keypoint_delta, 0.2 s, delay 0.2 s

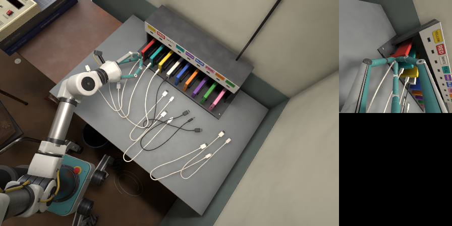R -65 789 496, 59 46 66, 80 -47 -38, 3, tips 0 -8 199, 6 3 199, -8 5 199. Base. Camera 841, 8 95 31, 100 -8 0

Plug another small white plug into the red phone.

R497497495492504504508495496t500494500i506504500m495503500 B500500500
